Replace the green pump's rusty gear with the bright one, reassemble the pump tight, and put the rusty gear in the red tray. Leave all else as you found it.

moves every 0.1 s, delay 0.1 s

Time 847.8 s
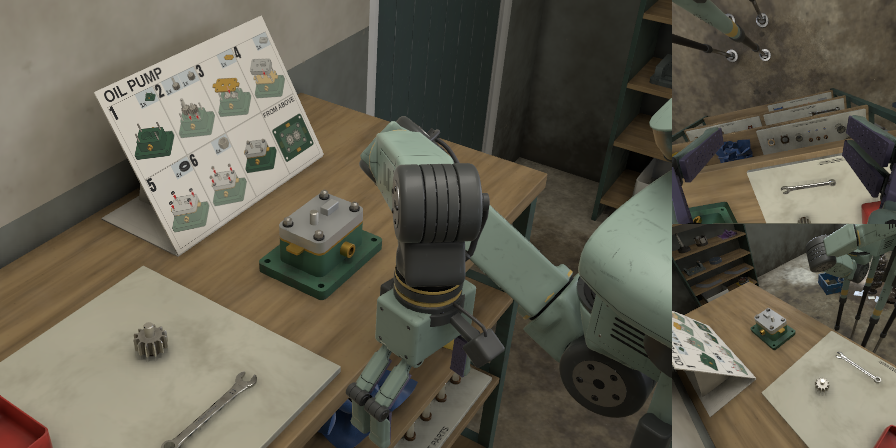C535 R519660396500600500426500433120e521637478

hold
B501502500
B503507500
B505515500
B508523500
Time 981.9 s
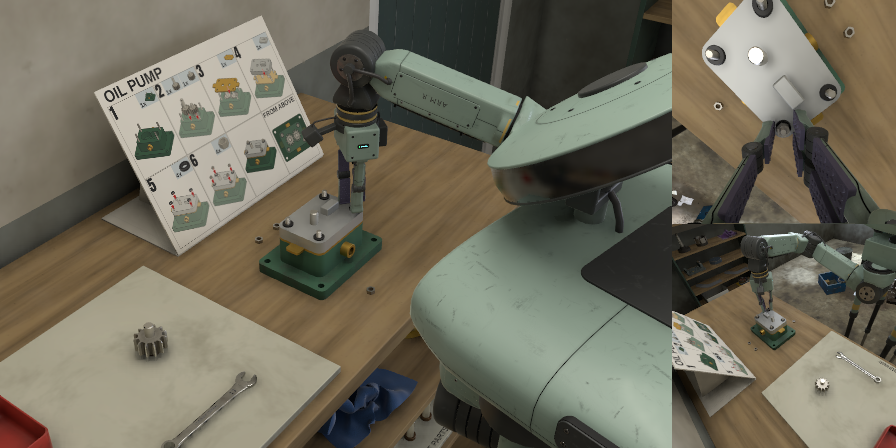C535 R506686532500600500483500598020e584650494

R500500500500557500500
R500500500500558500500e500493496
R500500500500557500500e500500500
R500500500500557501500e501503501
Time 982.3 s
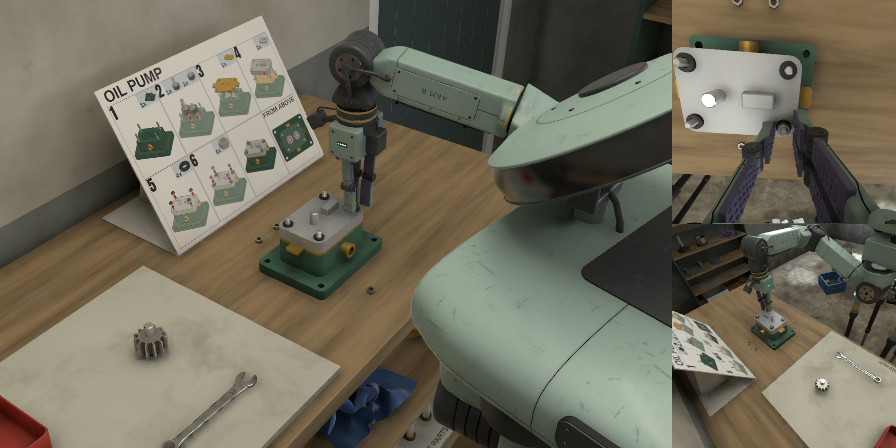C535 R506686532500600500560500580020e584643491

R500499500500557500500e500498499
R500500500500557500500e499501501
R500500501500557500500e499498500
R500501500500557500500e500501500
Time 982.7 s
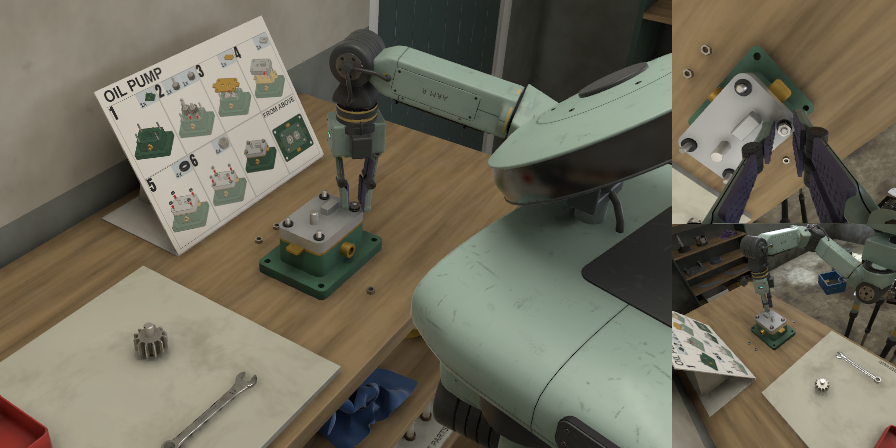C535 R506686532500600500600500509020e584644491

R500500500500557500500e500498499
R500500500500557500500e500501501
R500499501500556500500e500497499
R500500500500549500500e500503501
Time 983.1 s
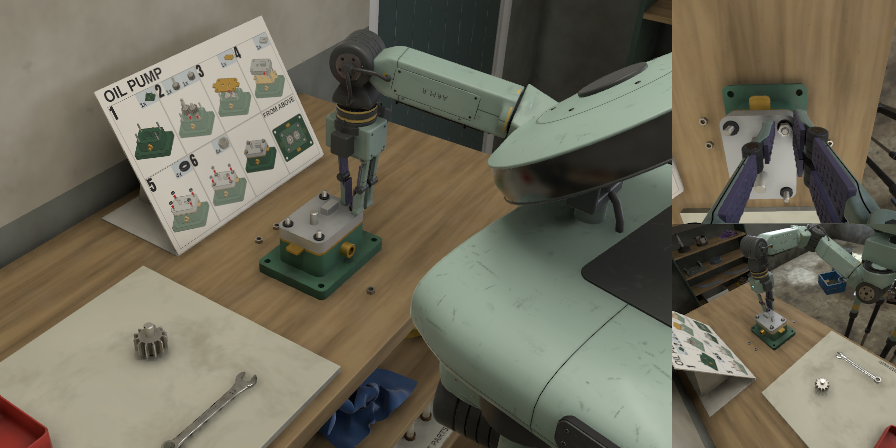C535 R506686532500600500574500432020e584643491

R500500500500540500500
R500500500500522500500
R500500500500509500500
R500500500e500503502
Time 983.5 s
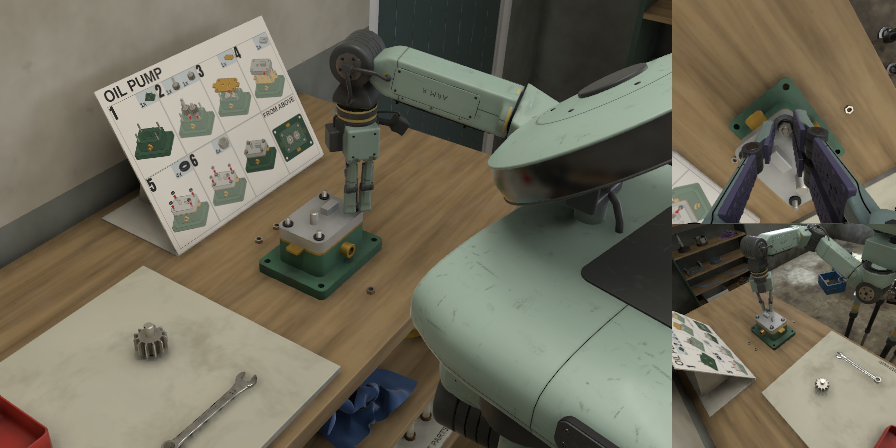C535 R506686532500600500526500403020e584643490

hold
hold
R500500500500499500480
hold
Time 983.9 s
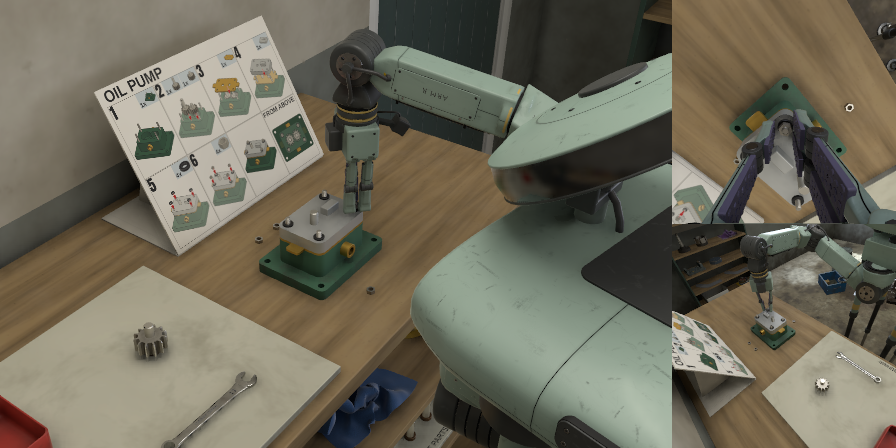C535 R506686532500600500525500403020e584643491

R500500500500500500500
hold
hold
hold
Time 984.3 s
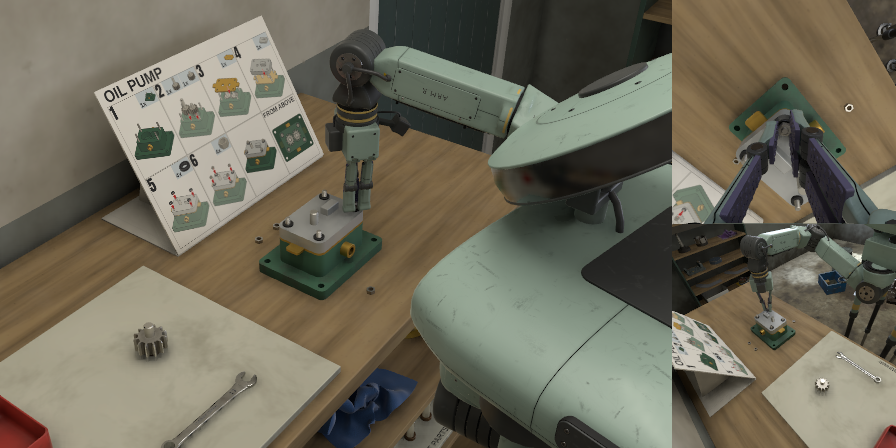C535 R506686532500600500525500403012e584643491

R500500500500496500500
R500500500500477500500
R500500500500456500500
R500500500500445500500
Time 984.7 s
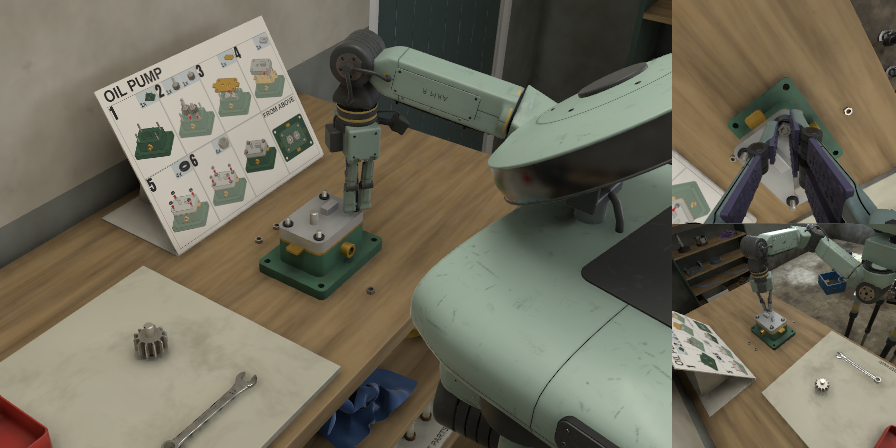C535 R506686532500600500537500407012e584644491

R500500500500443500500
R500500500500443500500
R500500500500442500500e500507503
R500500500500443500500
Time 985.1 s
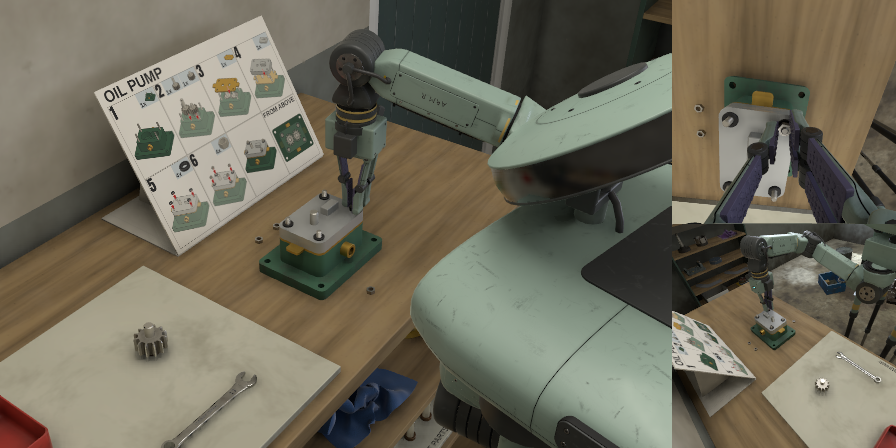C535 R505686532500600500593500464012e583651495

R500500500500443500500e500500500
R500500500500444500500e501498499
R500500500500443500500e501501500
R500500500500442500500e501499499
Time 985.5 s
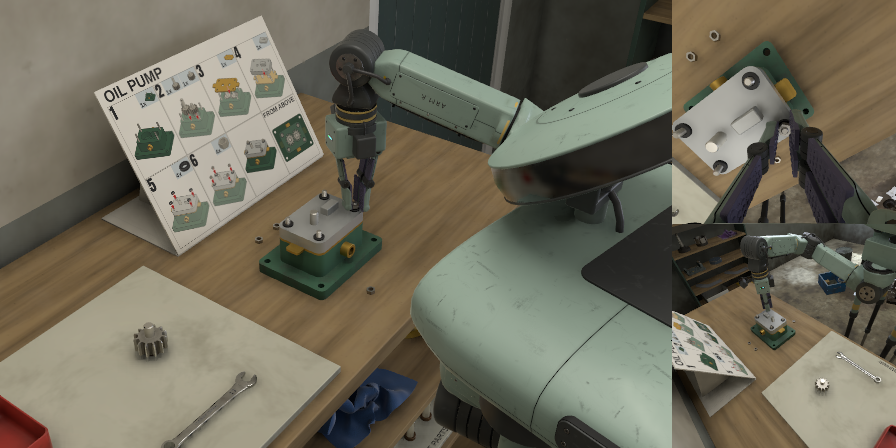C535 R505686532500600500589500545012e583652495

R500500500500443500500
R501500501500443500500e500498499
R500500501500444500500
R500500501500451500500e501497498
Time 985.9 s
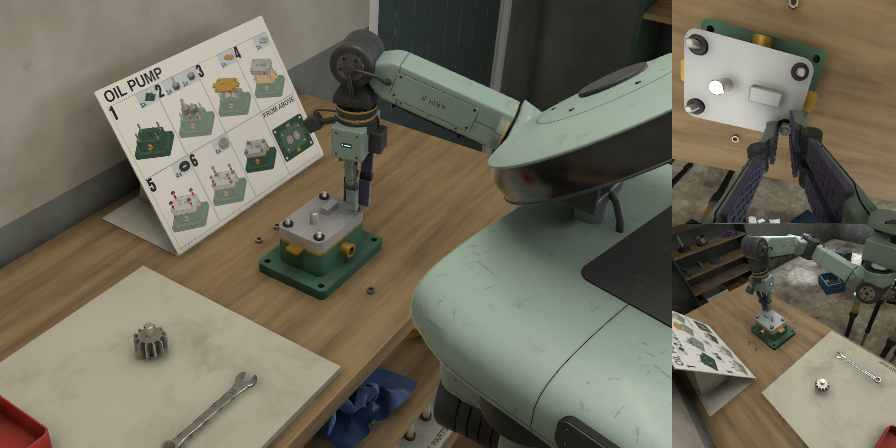C535 R506686531500600500526500597012e583653495

R500500501500461500510e502493496
R500500501500478500508
hold
hold
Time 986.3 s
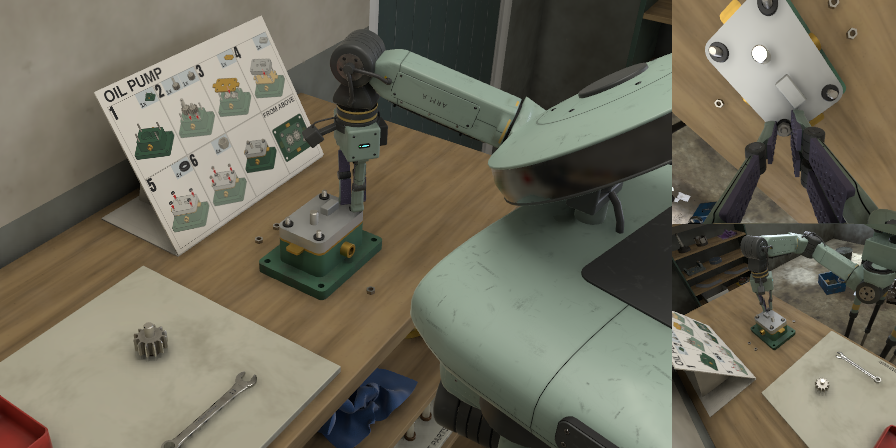C535 R506686532500600500470500596018e584651495

R500499499500504500500
R500500499500523500500
R500500500500544500500
R500500501500556500500
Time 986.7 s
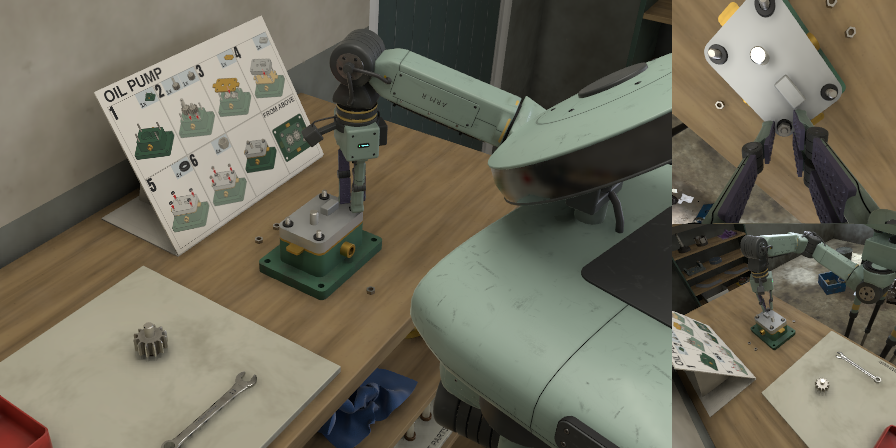C535 R506686531500600500482500598020e584650494

R500500500500557500500
R500500500500557500500e501491495
R500499500501556500500e501495497
R500500500500557500500e501501500
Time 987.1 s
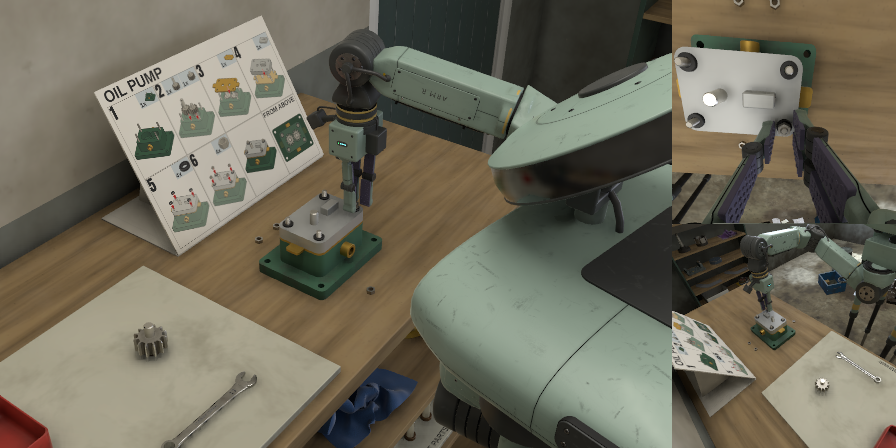C535 R506686532500600500560500580020e584644491

R500500500500557500500e500498499
R500500501500557500500e500502501
R500500501500557500500e500498499
R500501500500558500500e500502501
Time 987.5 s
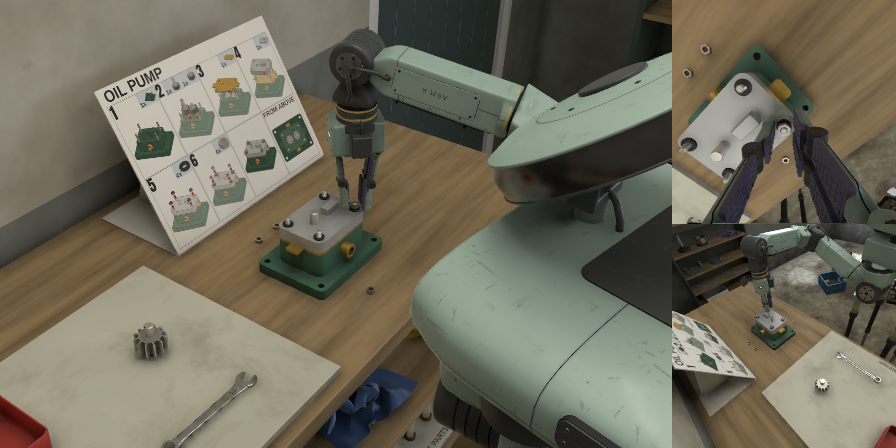C535 R506685532500600500600500510020e584644491

R500500500500558500500e500497498
R500500500500556500500e500501500
R500499500500556500500e500498499
R500500500500550500500e500503502
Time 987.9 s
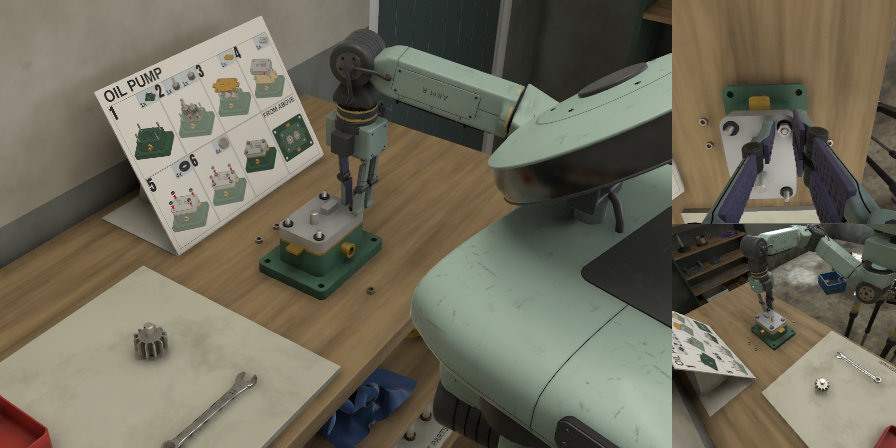C535 R506686532500600500574500432020e584643490

R500500500500541500500e500502501
R500501500500524500500
hold
R500500500500501500500
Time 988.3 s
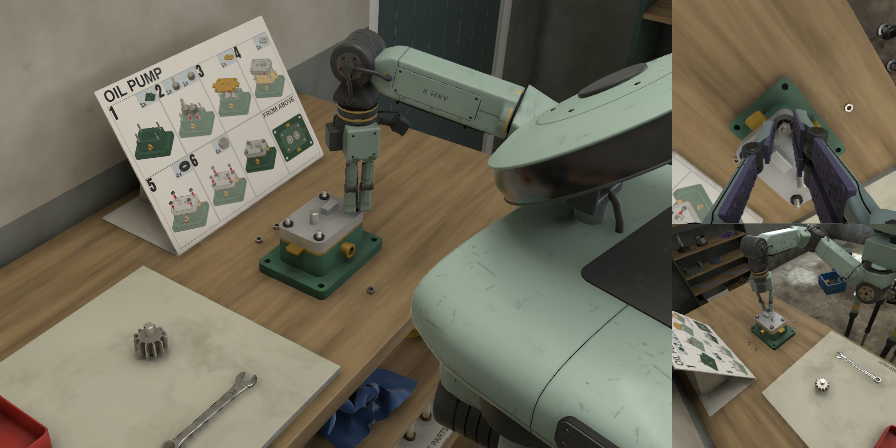C535 R506686532500600500523500403020e584644491

hold
R500500500500500500480
hold
hold
hold
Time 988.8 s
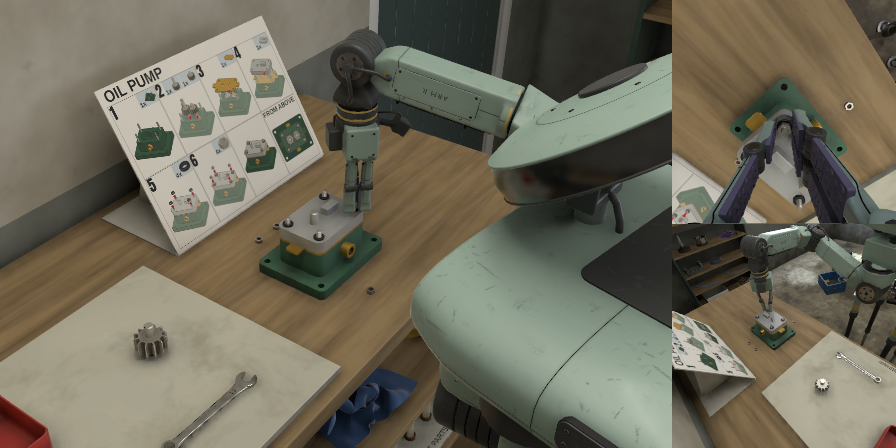C535 R506686532500600500522500403015e584643490

hold
hold
hold
hold
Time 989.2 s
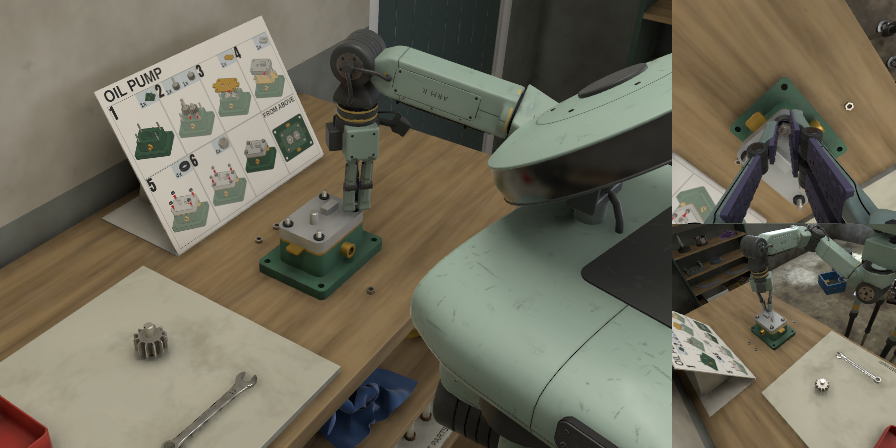C535 R506686532500600500522500403012e584643490

R500500500500496500500
R500500500500477500500
R500500500500456500500
R500500500500445500500
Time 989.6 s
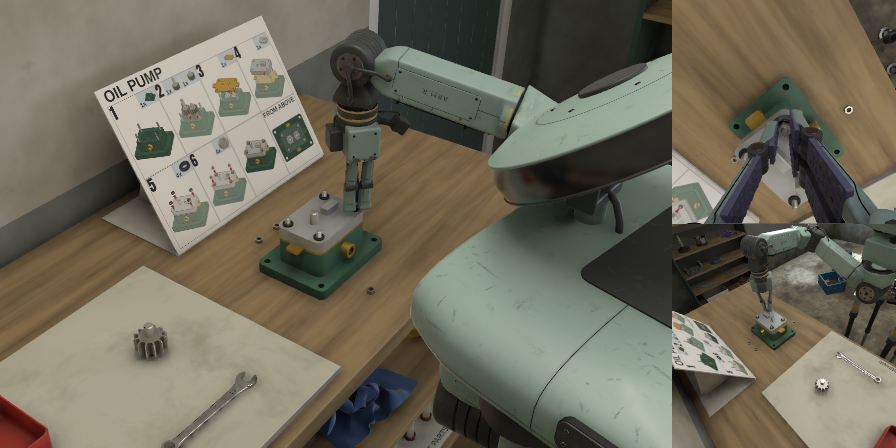C535 R506686532500600500535500406012e584645491

R500499500500444500500e498520511
R500499500500443500500
R500499500500442500500e499504502
R500499500500443500500
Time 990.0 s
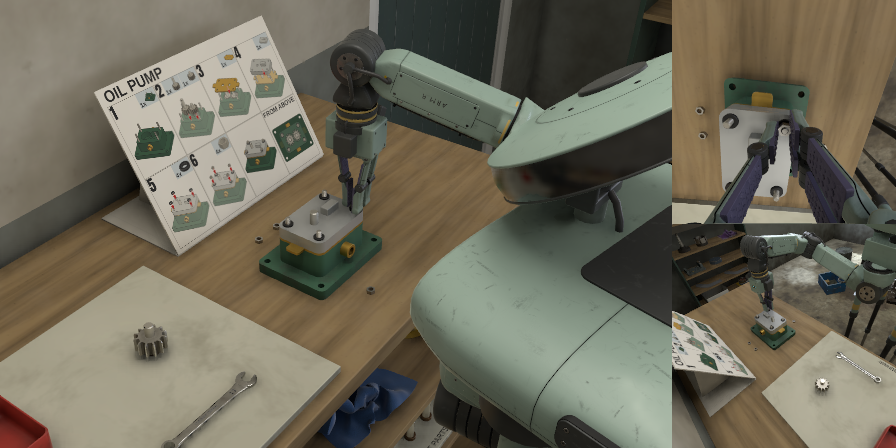C535 R505686532500600500592500462012e583653495

R500499500500444500500e501497498
R500499500500442500500
R500499500500442500500e501498499
R500499500500444500500e501497498
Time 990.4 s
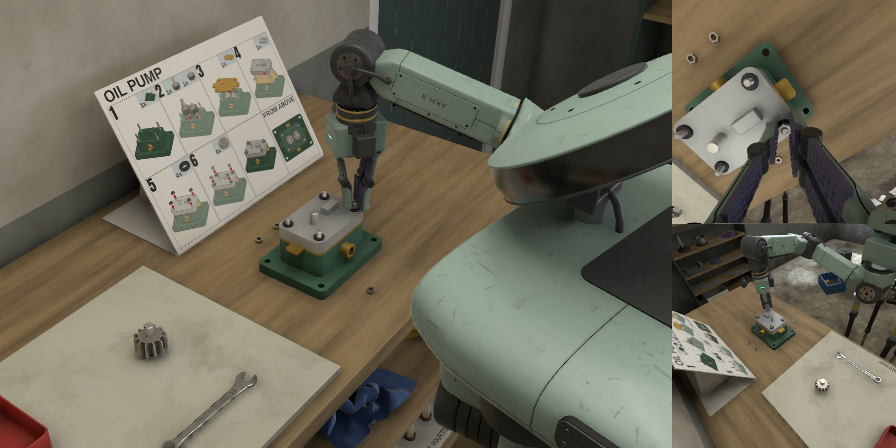C535 R505686532500600500590500543012e583653495

R501499500501444500500e500500500
R501499500501442500500e501499499
R500499500500443500500
R500499501500450500500e500497499
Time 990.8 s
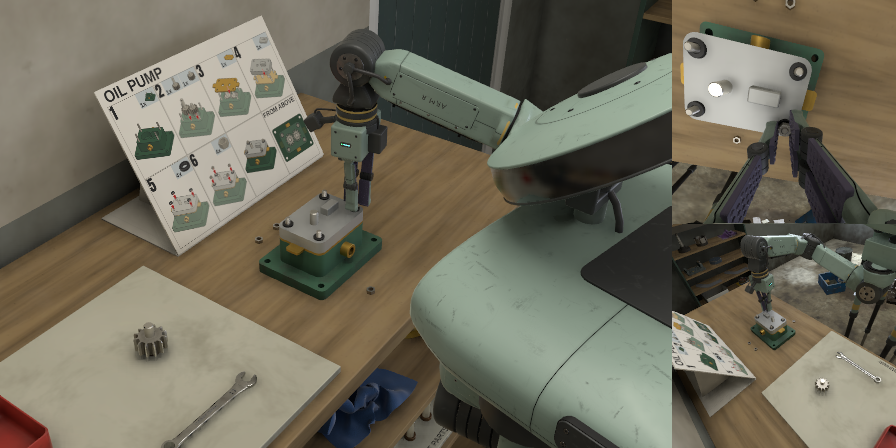C535 R506686531500600500529500596012e583652495

R500499501500459500510e501494497
R500500501500476500508
hold
R500500500500499500500
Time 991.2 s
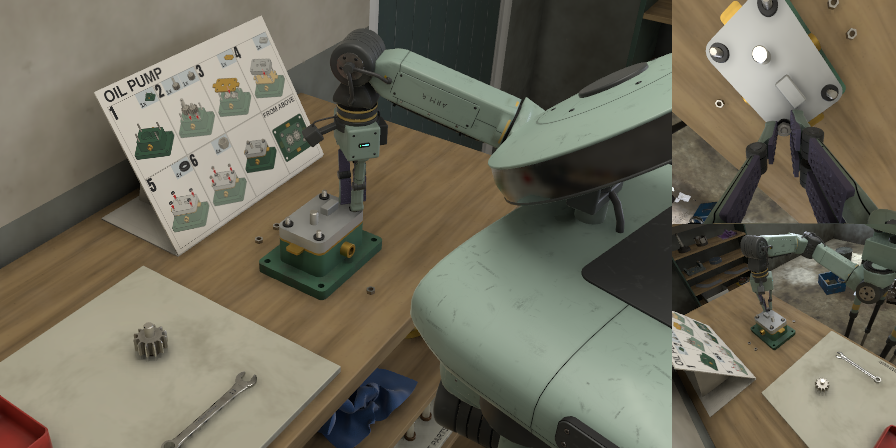C535 R506685532500600500471500596016e583652495

R500500499500504500500
R500500499500523500500
R500500500500544500500
R500499500501555500500
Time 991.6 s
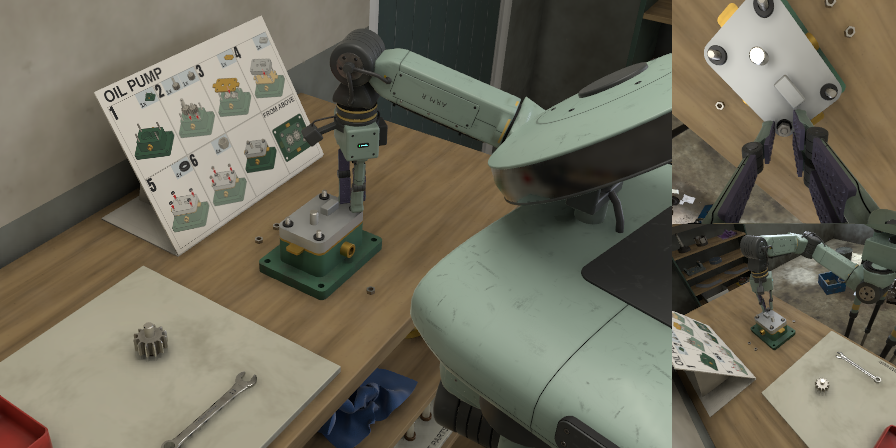C535 R506686532500600500483500599020e583651494

R500500500500558500500
R500500500500557500500
R500500501500557500500e500493496
R500500500500556500500e501504502
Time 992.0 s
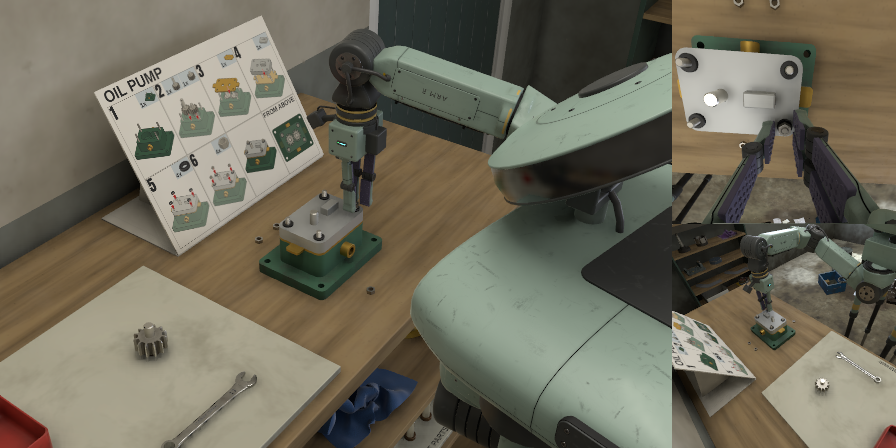C535 R506686532500600500560500580020e584643491

R499500500500556501500e501503501
R500500500500558500500e500501500
R500500500500558500500e500499499
R500500501500557500500e499500501
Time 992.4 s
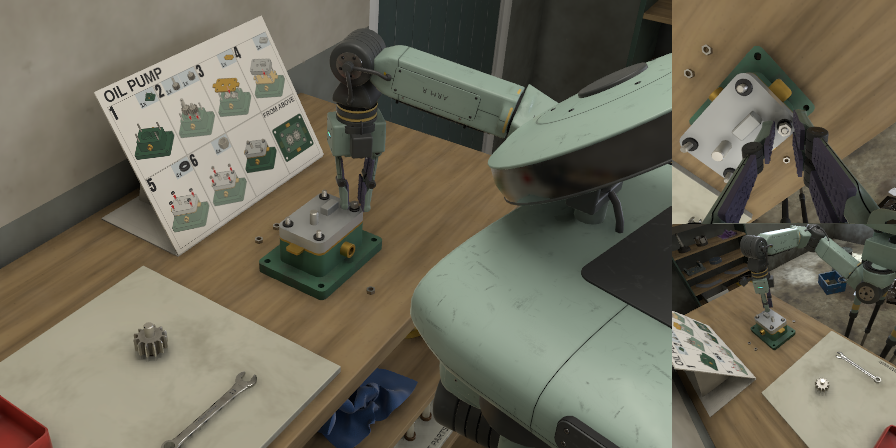C535 R506685532500600500600500509020e584644491

R500500501500557500500e500499500
R500500500500556500500e500500500
R501500500500555499500e500499499
R501500500500550500500e500499500
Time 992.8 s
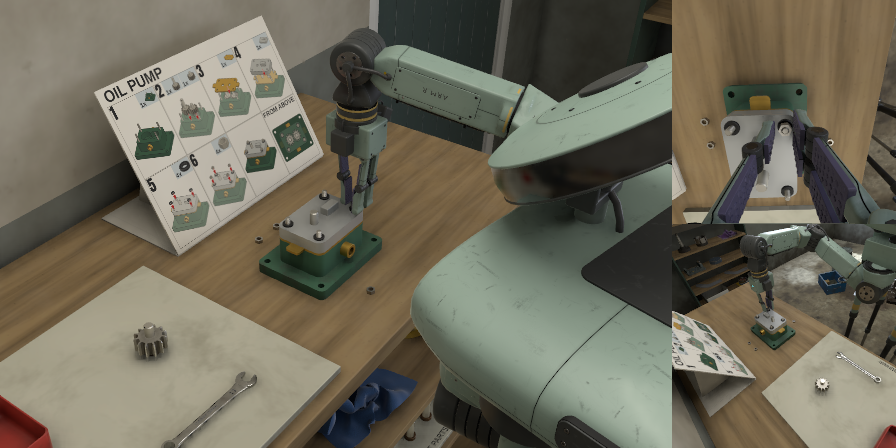C535 R505685532500600500573500432020e584643491

R500500500500543500500e500503502
R500500500500527500500
hold
hold
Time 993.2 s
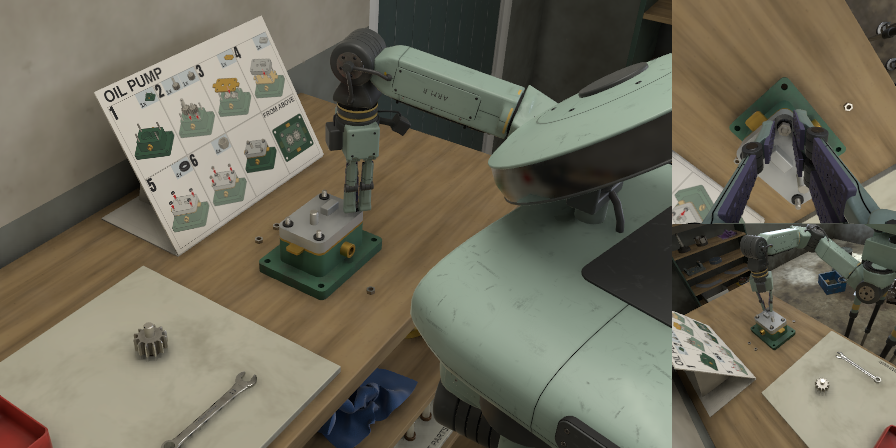C535 R506685532500600500522500402020e584644491

hold
R500500500500500500480
hold
hold
hold
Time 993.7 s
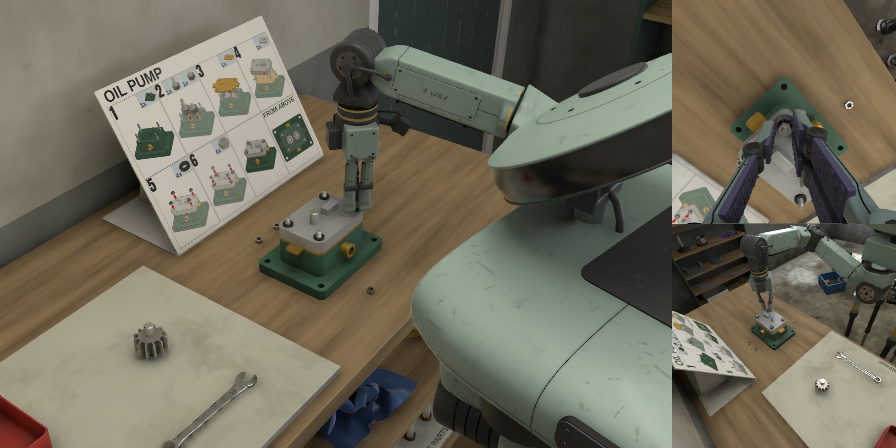C535 R506685532500600500521500402016e584644491

hold
hold
hold
hold
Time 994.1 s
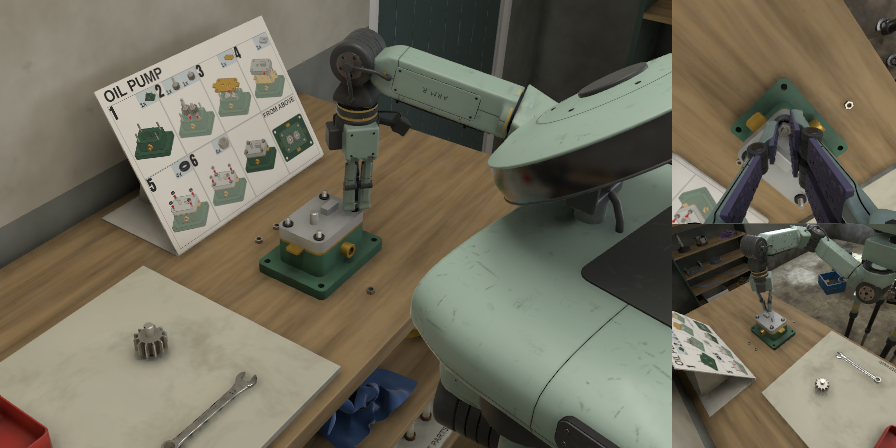C535 R506685532500600500521500402012e584644491

R500500500500487500500
R500500500500465500500
R500500500500449500500
R500500499500445500500e499520510
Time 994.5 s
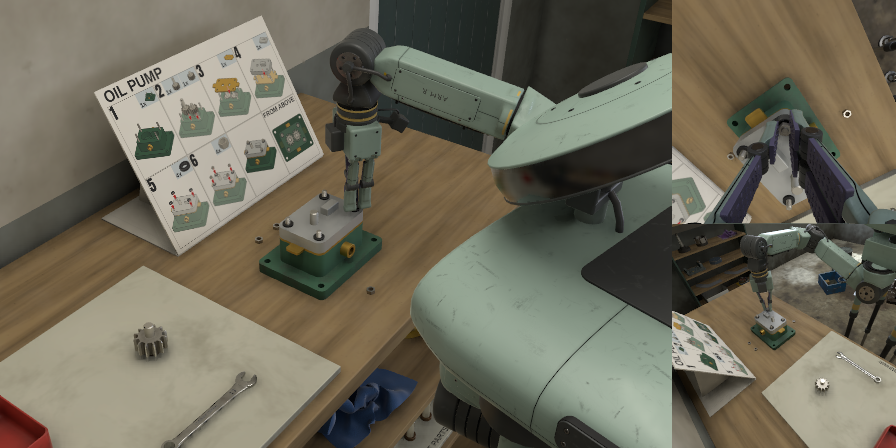C535 R506685532500600500543500410012e584646492

R500500499500443500500
R500500499500443500500e499507504
R500500499500443500500e500502501
R500500500500444500500e501497498
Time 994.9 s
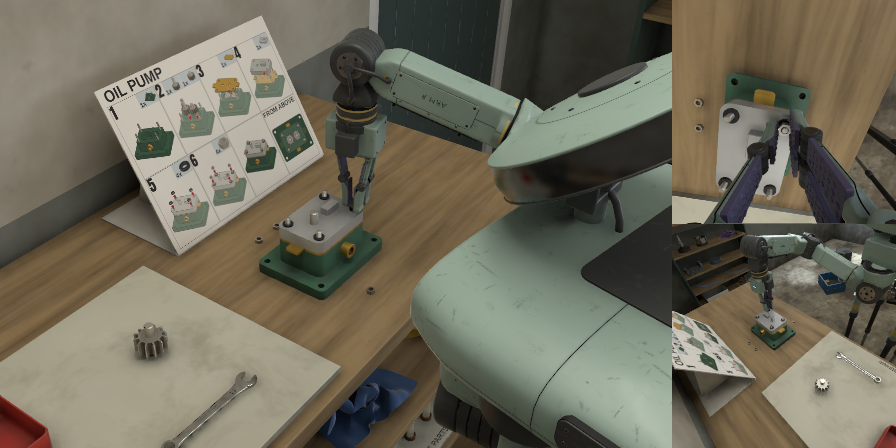C535 R505685532500600500596500471012e583652495

R500500500500443500500e500499499
R500500500500443500500e500501500
R500500500500443500500e500500500
R501500500500443500500
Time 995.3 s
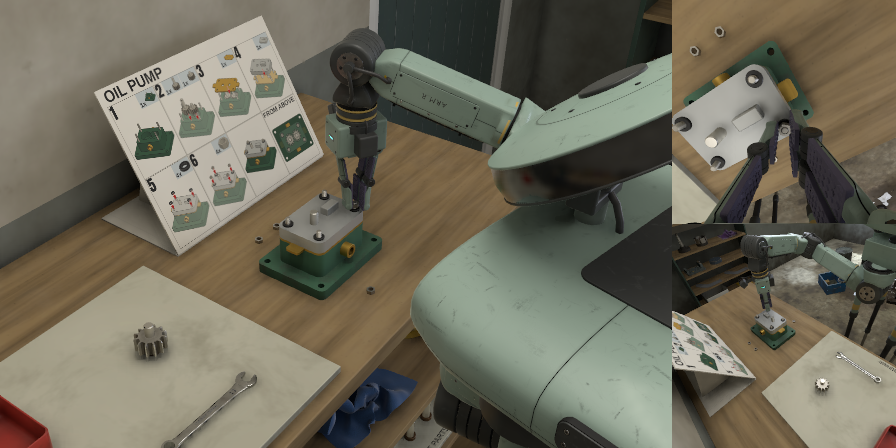C535 R505685532500600500586500551012e583652495

R501500500500443500500e500499500
R500500500500443500500
R500500500500446500500e500497499
R500500501500452500500e500496498
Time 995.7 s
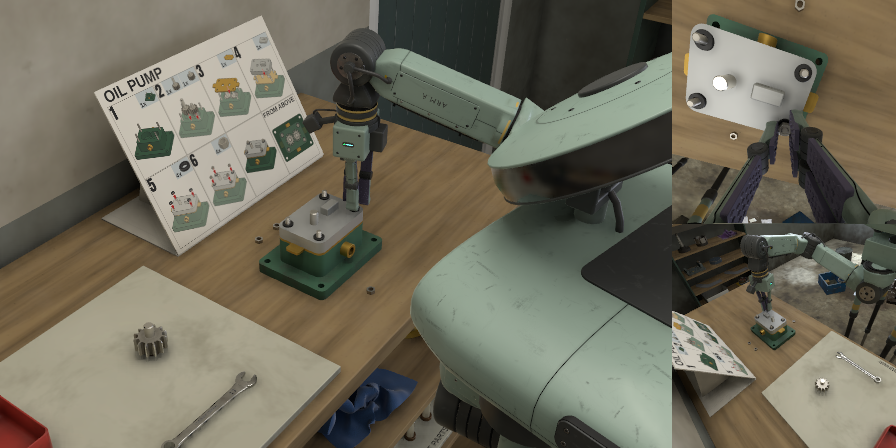C535 R506685531500600500520500598012e583653495

R500500501500465500510
R500500501500483500508
hold
hold
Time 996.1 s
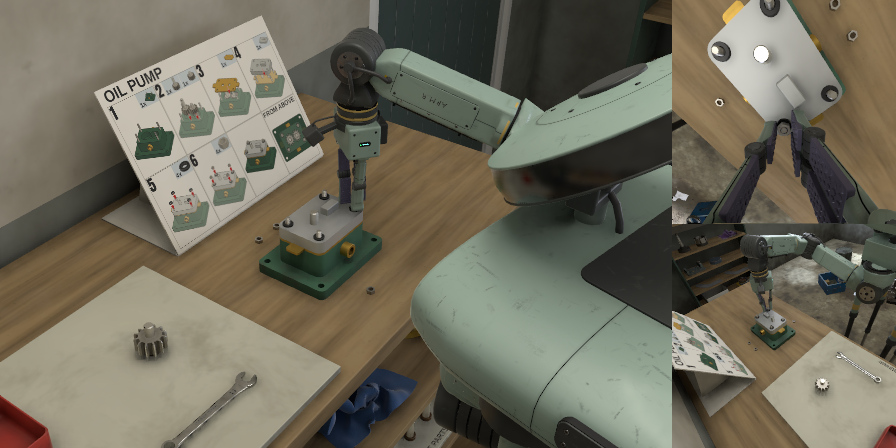C535 R506685532500600500470500595019e583653495

R500500499500512500500
R500500500500534500500
R500500500500549500500
R500500500500553500500
